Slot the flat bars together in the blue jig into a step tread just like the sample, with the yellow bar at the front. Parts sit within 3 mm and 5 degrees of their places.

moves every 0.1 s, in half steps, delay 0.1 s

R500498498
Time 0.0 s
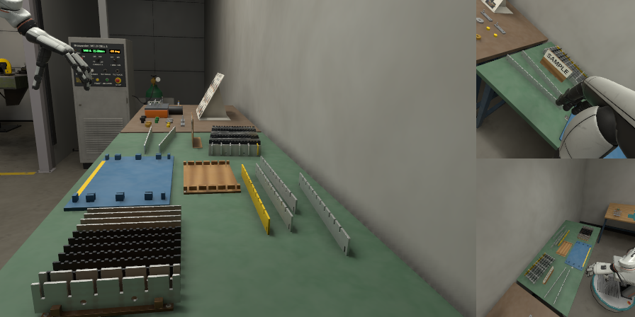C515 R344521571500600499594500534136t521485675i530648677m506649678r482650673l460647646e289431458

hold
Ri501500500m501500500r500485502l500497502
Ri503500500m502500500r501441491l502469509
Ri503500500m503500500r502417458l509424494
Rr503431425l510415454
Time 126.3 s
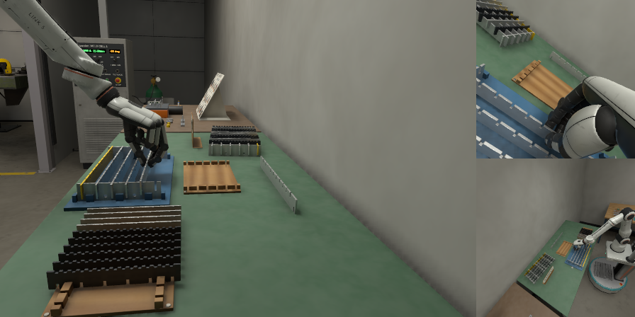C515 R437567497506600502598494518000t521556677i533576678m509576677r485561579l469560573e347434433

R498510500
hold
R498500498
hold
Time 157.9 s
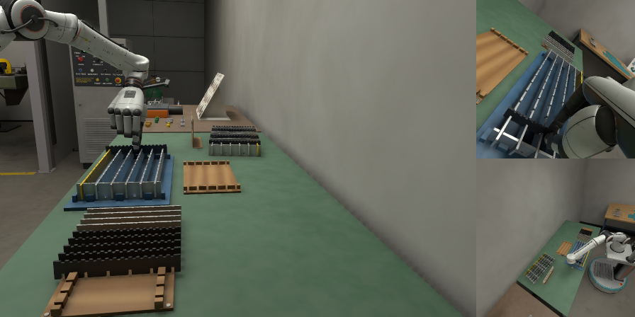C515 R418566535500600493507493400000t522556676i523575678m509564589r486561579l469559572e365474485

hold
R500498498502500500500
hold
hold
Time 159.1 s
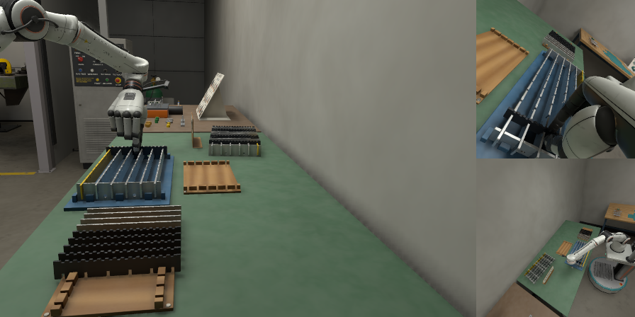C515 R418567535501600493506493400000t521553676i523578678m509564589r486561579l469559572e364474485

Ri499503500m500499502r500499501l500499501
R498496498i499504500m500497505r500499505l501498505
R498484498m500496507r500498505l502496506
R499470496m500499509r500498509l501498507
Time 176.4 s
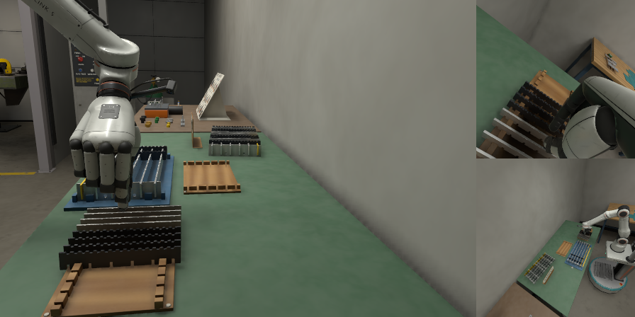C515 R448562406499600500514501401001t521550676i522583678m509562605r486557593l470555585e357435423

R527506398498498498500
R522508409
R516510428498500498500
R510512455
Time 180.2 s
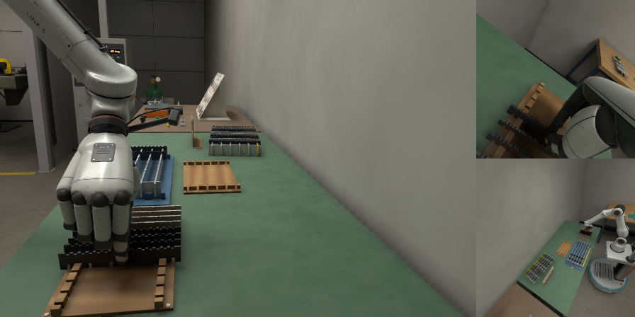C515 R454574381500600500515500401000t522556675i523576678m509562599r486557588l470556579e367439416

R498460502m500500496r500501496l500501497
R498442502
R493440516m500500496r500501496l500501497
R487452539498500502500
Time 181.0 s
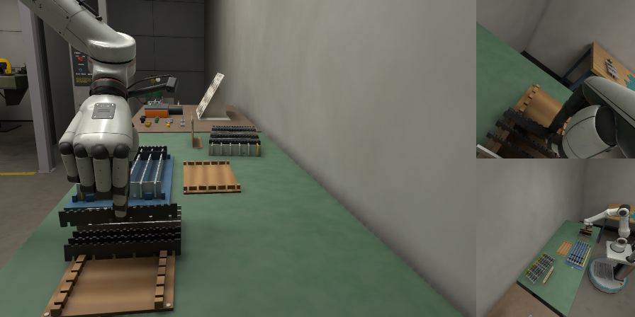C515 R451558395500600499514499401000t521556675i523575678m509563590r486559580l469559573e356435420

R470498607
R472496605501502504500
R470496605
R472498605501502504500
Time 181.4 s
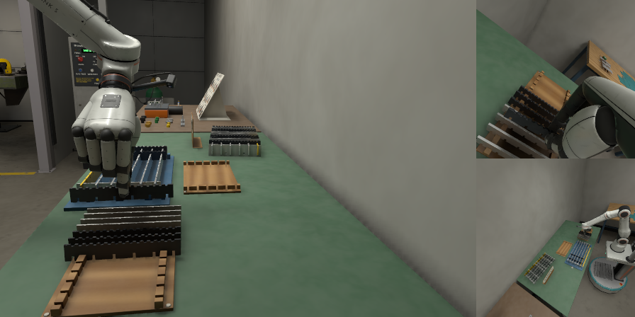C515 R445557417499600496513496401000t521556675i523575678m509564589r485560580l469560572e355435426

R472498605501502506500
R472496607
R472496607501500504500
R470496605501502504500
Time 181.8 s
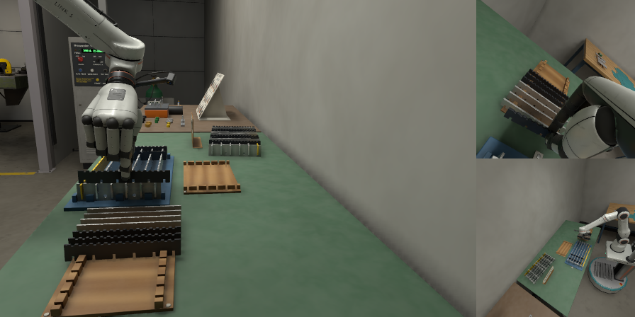C515 R439556440497600495512495401000t521556675i523576678m509564589r485560580l469560572e357437433

R472498603501502504500
R472496605501502504500
R472496607501502504500
R472496605501502504500
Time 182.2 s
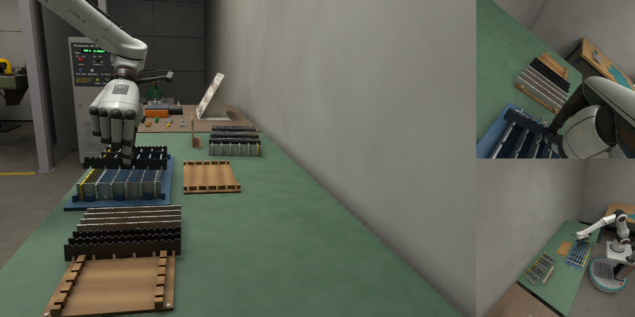C515 R433555463495600493510494401000t521556675i523575678m509564589r485560580l469560572e359440442

R472496605501500504500
R472496603501500504500
R472498603501502504500
R473498602501502504500
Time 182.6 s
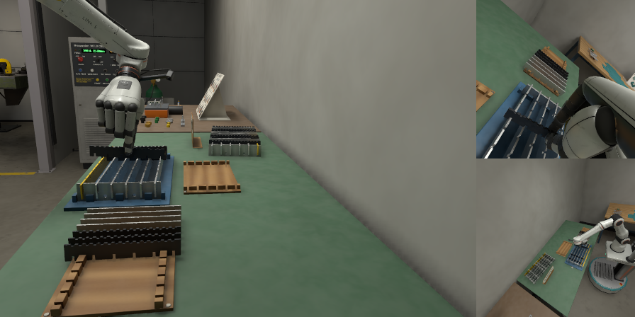C515 R427554485493599492510492401000t521556675i523575678m509564589r485560580l469560572e362446454

R476502592
R478506573500500502500
R485510551
R491512530502502502500
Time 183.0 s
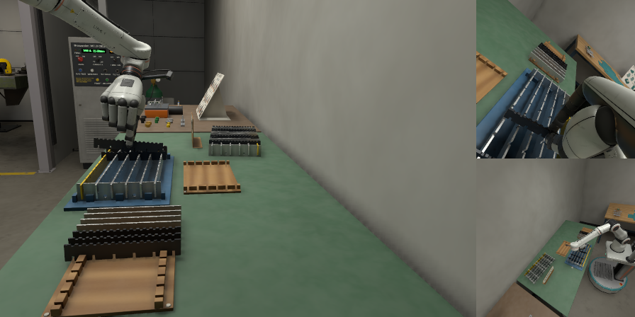C515 R422555505491599490509491401000t521556675i523575678m509564589r485560580l469560572e364454466

R496510513
hold
hold
hold
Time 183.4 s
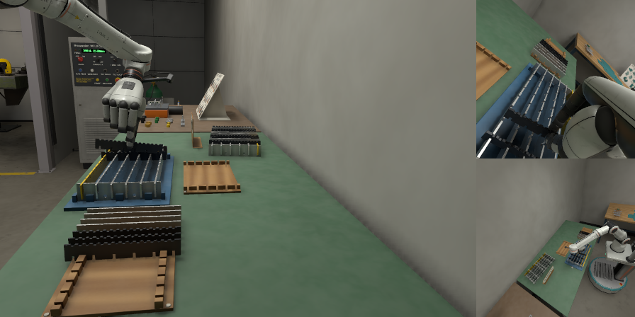C515 R421557510491599491508491401000t521556675i523575678m509564589r485560580l469560572e365457469

hold
hold
R499498496
hold
hold
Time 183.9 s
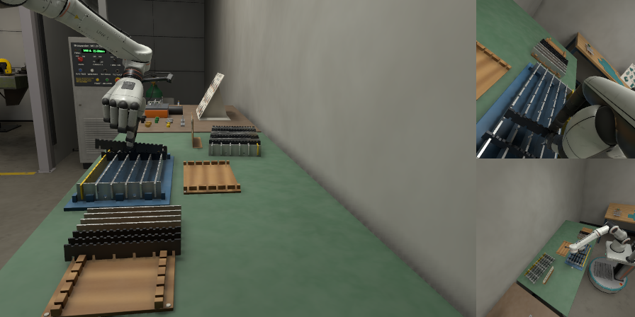C515 R421557509490599491508492401000t521556675i523575678m509564589r485560580l469560572e365457469

hold
R500498498
R500502498498500500500
R500506500
R500508500498500500500
R500508498
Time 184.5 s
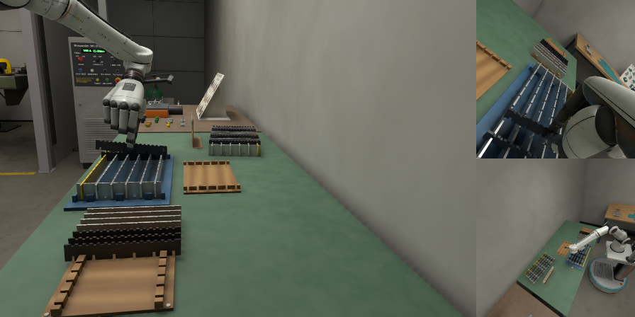C515 R421558510490599490508491401000t521556675i523575678m509564589r485560580l469560572e365457470

R498508498
R496506503
R497502507t503513496i502487495r500501499
R498502502
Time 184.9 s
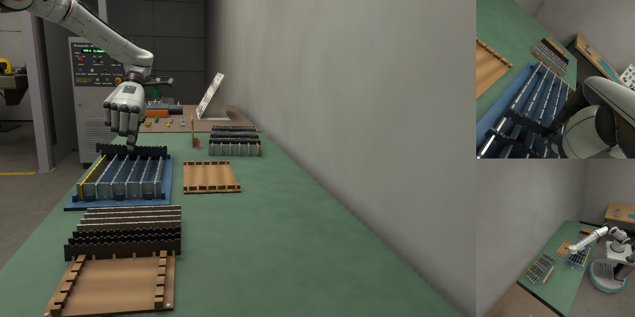C515 R421560510490599489508490401000t521556675i523575678m509564589r485560580l469560572e366459471

R499502494
R500502490
R501502496
R498504502500500498500
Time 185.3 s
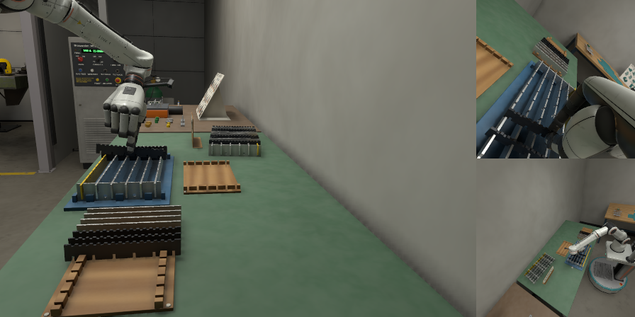C515 R421561510490599490508490401000t521556675i523576678m509564589r486561579l469560572e366459471

R498504500499500496500
R499502494501500496500
R501502492503500495500
R500502498501500496500
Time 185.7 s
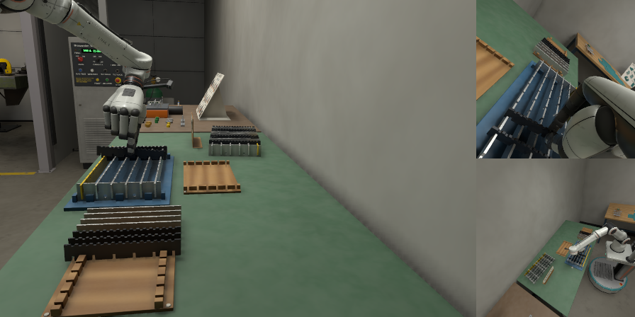C515 R421562510493599490508490401000t521556675i523576678m509564589r486561579l469560572e366459471

R496504503501500494500
R498508500501500494500
R499508496501500494500
R503506495501500496500
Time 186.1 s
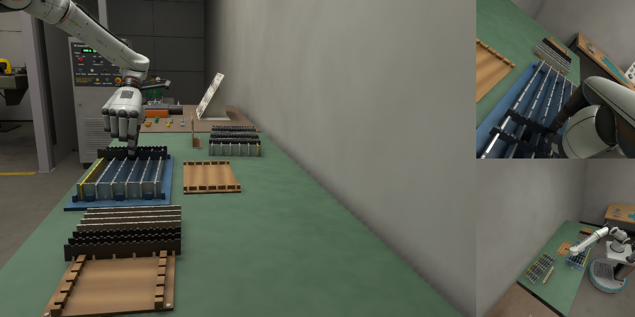C515 R422564510497599490507490401000t521556675i523576678m509564589r486561579l469560572e365458471

R506502497
R504502497502500498500
R497502496
R495504497500500498500
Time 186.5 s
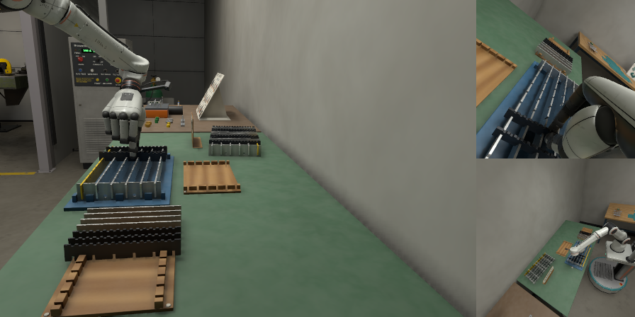C515 R423565510499600491507491401000t521556675i523576678m509564589r486561579l469560572e365458471

R498508498500500498500
R498508498
R497502496502500498500
hold
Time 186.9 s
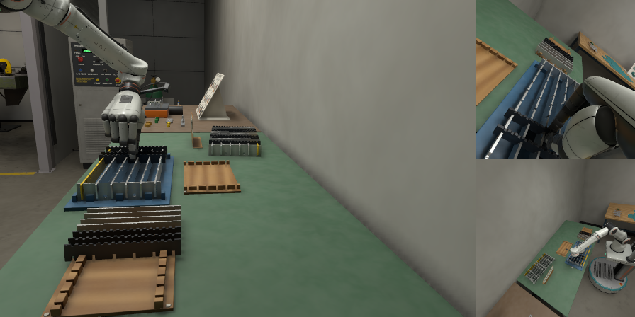C515 R422567510500600491507491401000t521556675i523576678m509564589r486561579l469560572e364459471

hold
R500500498t503511497i502489496
R500502498t501504499i501495499
Rt500499500i500501500
hold
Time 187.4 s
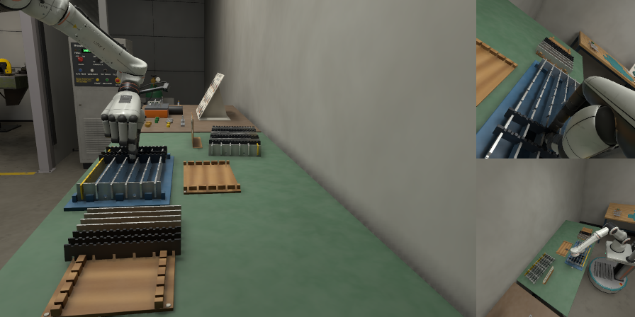C515 R422567510501600491507491401000t521556675i523577678m509564589r486561579l469560572e364458471

Rt500498500i499502500
Rt500498500
Rt500498500i499503500
hold
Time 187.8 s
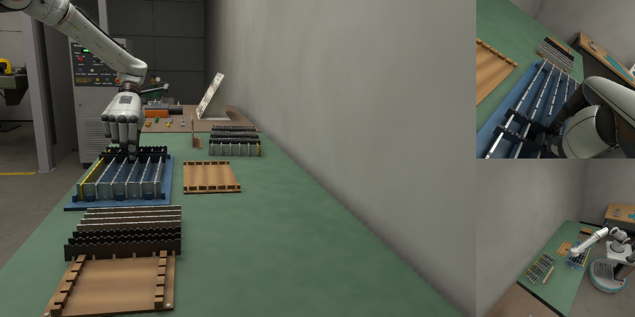C515 R422567510501600491507491401000t521553675i523578678m509564589r486561579l469560572e364459471

Ri500502500
R498496498
R498484498
R499470496
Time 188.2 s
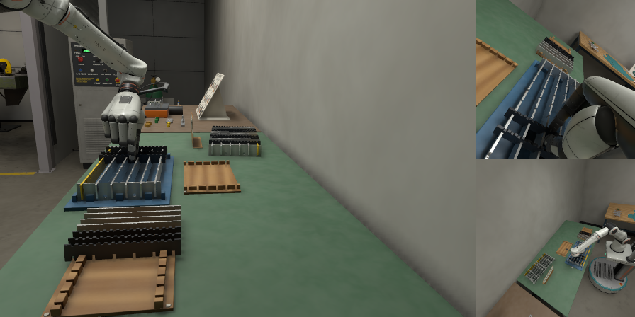C515 R422567510501600491507491401000t521553675i523580678m509564589r486561579l469560572e364458471

R502456489t500499500i499503500m500498504r501498503l500498503
R504450479t500499501m500499505r501499505l500498505
R510460454t500498501m500498511r501496507l501497508
R517478426500500500500m500500507r499498508l501499505
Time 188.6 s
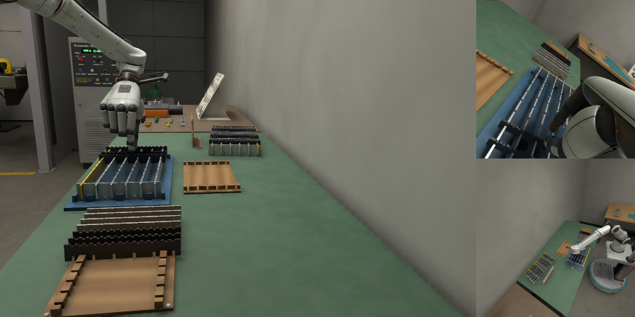C515 R423558508501600492507492401000t521551676i522582678m509563594r487559583l468558576e363455468

R524492404502498500500i500501500m500501506r499500506l500501504
R524498396m500500503r499501505l501500502
R525502390500498500500m500500503r500500503l501500502
R525504392500498500500t500499500m500500503r500500503l501500502
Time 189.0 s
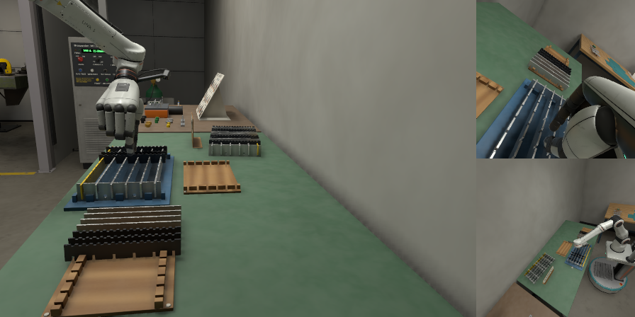C515 R428557487501600494508493401001t521551676i522583678m509562602r486558591l469557582e361446456

R525504390500498500500m500500503r500500502l500499502
R525504392
R527504390500498500500
R527504392l501499501
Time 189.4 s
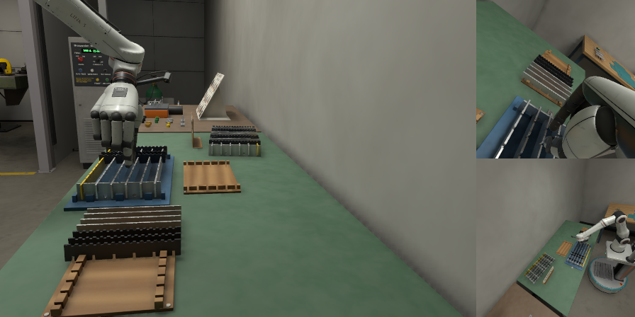C515 R434558465500600495510495401002t521550676i522583678m509562605r486557594l469556584e359440444

R527504390500498498500
R527506390
R527504390500500498500
R525504392500498500500
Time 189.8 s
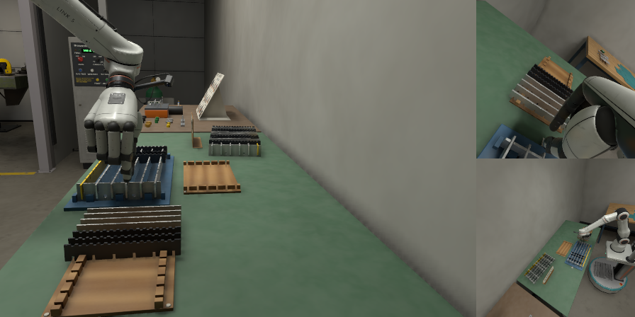C515 R440559441500600497512497401002t521550676i522583678m509562605r486557594l470555585e357437434

R525504392
R527504392500498498500
R528504393
R527504392500498498500
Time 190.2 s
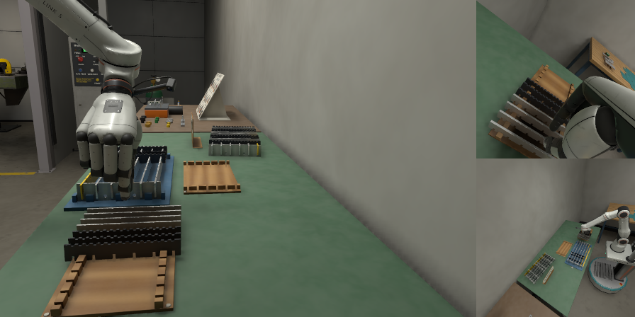C515 R445561418499600499513499401002t521550676i522583678m509562605r486557594l470555585e357435427

R525506392
R525508398
R523510411498500498500
R516512432
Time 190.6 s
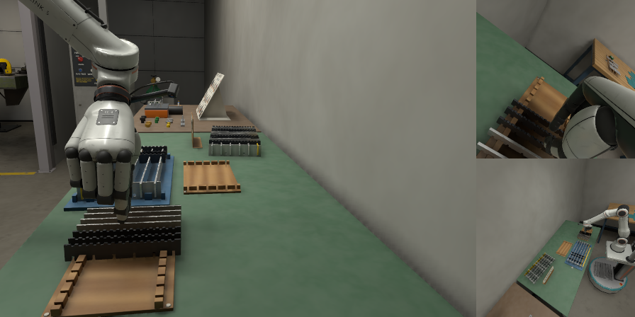C515 R451563396499600500514500401002t521550676i522583678m509562605r486557594l470555585e358436421

R510514456498498498500
R506512479
R503506491
hold
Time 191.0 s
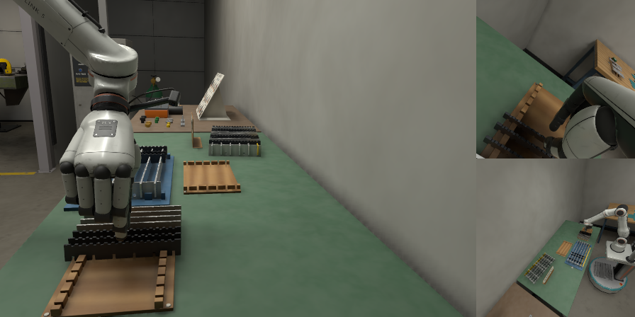C515 R453565388499600500515500401002t521550676i522583678m509562605r486557594l470555585e362437418

hold
hold
hold
hold
R498500502
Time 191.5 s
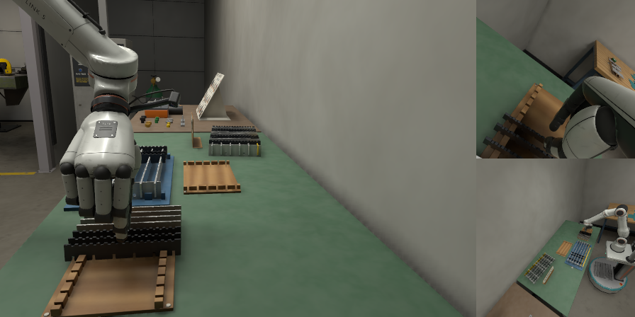C515 R453566388500600500515500401002t521550676i522583678m509562605r486557594l470555585e362437418

hold
hold
hold
R499506494
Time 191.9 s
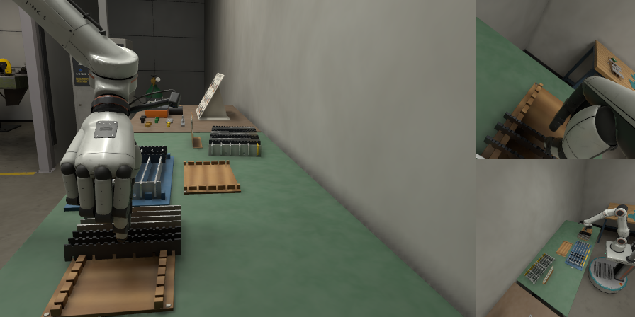C515 R453566388500600500515500401002t521550676i522583678m509562605r486557594l470555585e362437418

R499514492502500500500
R499522494
R500522498
R500520498
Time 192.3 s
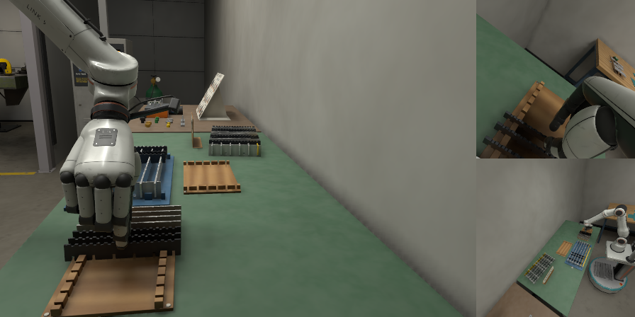C515 R453569387500600501515501401002t521550676i522583678m509562605r486557594l470555585e364438418

R497516496
R497514496
R500510498t500502500i500497500
R498504502t500504500i500495500
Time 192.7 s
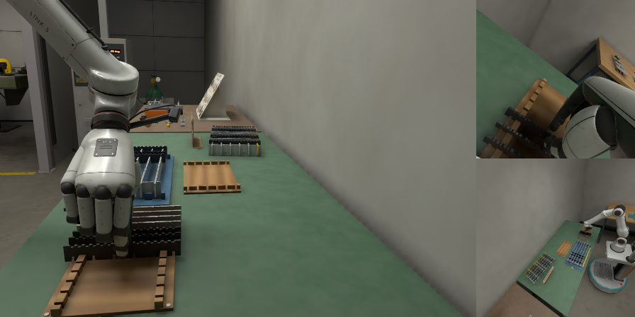C515 R453573387500600500515500401002t521550676i522583678m509562605r486557594l470555585e366439418

R497500509t500499500
Ri501495500
Ri500495500
R498498502t500497501
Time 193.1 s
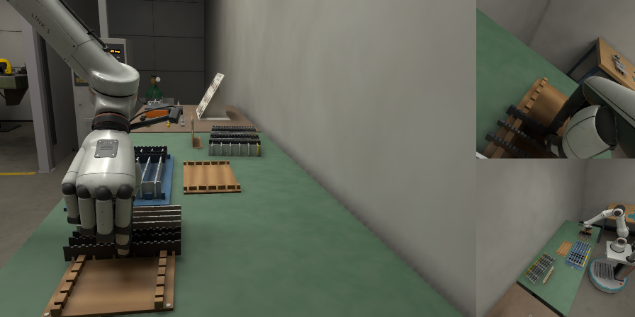C515 R453573387500600500515500401000t521553675i523578679m509562605r486557594l470555585e367439418

Rt501503500i501494498m500500499r500500499l500500499
Rt501510497i502489495m500499495r500500496l501500496
R498500502t502514496i503486494l501501496
Rm500500495r500500496l501501496
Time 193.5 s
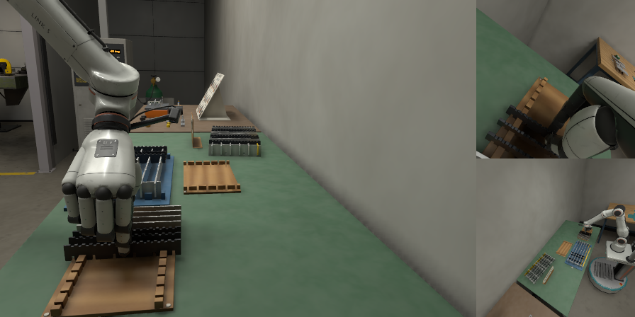C515 R453573388500600500515500401000t521555675i523575678m509562602r486557591l470555582e367439418

Rt501513496i502485495m500500495r500500496l501501496
R498496500r500500496
R498484500i502485494m500500496r500501496l500501497
R498470500m500500496r500501496l500501497
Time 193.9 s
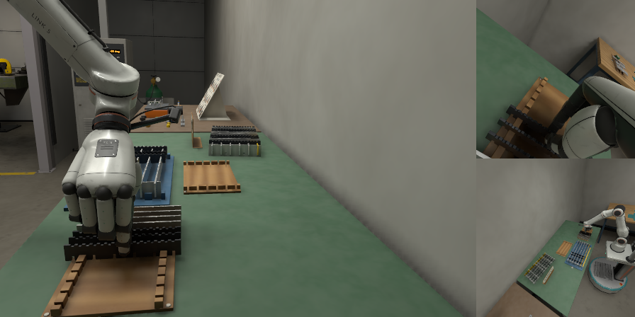C515 R453573388500600500515500401000t521555675i523575678m509562596r486557586l470557578e367439418

R498450502
R495438509m500500496r499501496l500501497
R489444530
R482460558498502502500t502513496m500501497r500501497l500501498
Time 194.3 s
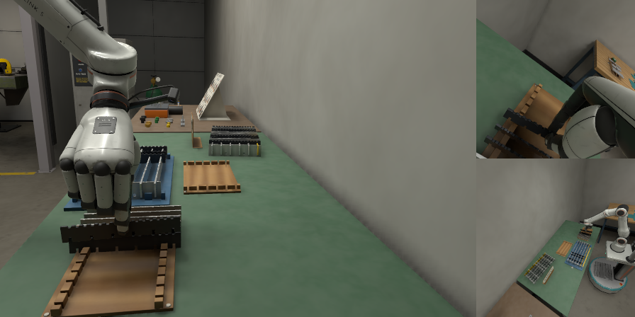C515 R452562389500600500515500401000t521555675i523575678m509562591r486558582l469558574e360436418

R474476584m500502498r500502498l500501499
R471488599497502505500
R468492605497502505500
R468494607499502504500
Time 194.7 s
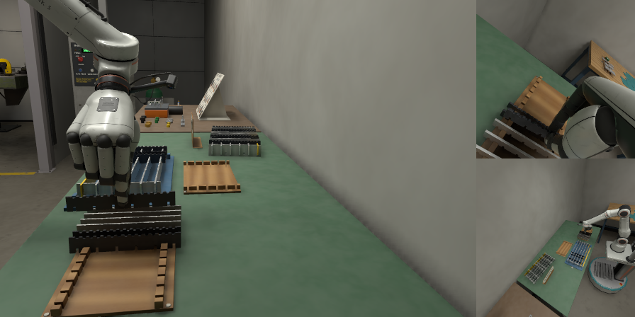C515 R447557408499600497514498401000t521555676i523575678m509564589r486560580l469559572e355435422

R466494608499502504500
R468496605499502506500
R468496607501504506500
R468496607501504504500
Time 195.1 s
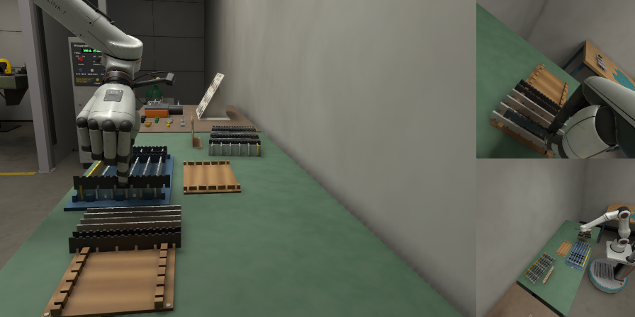C515 R440556431497600495512495401000t521555676i523575678m509564589r486560580l469559572e355435429

R468494607501502504500
R468494605499502506500
R466496608
R468496607501502504500
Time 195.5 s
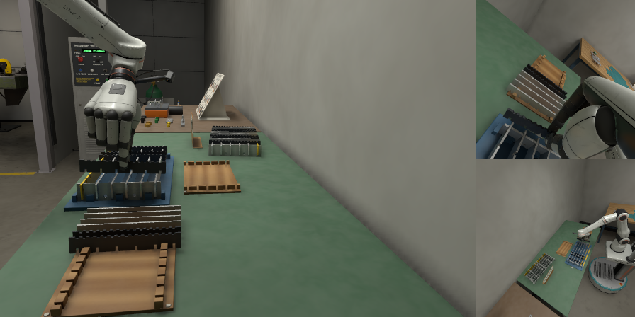C515 R434555454494600492510493401000t521555676i523575678m509564589r486560580l469559572e358438437

R470496603501502504500
R471500599499502504500
R475504586499502504500
R479508567501502504500
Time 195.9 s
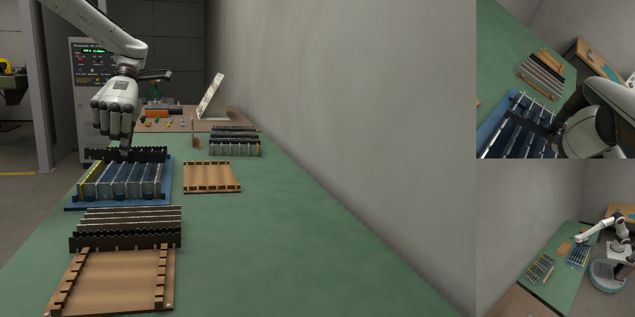C515 R427554476492599490509491401000t521555676i523575678m509564589r486560580l469559572e360442448

R485510543
R492512522i502487495r499501499
hold
R500502498
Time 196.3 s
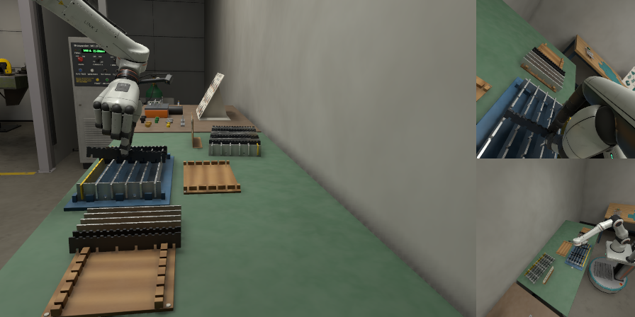C515 R425557484491599490508491401000t521556676i523575678m509564589r485561579l469559572e362446455

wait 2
R498498498
hold
R497498496
hold
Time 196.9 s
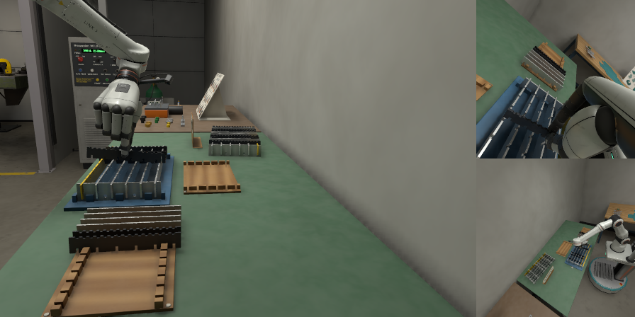C515 R425557484491599491508492401000t521556675i523575678m509564589r485561579l469559572e362446455

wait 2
R499500496t503513495r500501500
R501502496504502501500
R501504496
R501506496502502502500
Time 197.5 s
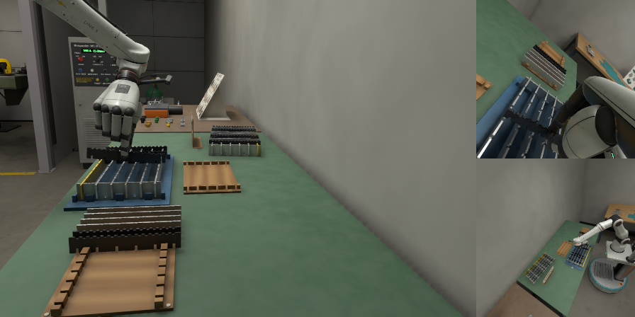C515 R425557484490599493507493400000t521556675i523575678m509564589r485561579l469559572e362446454

R497510496
R498508500
R497504505
R497500507
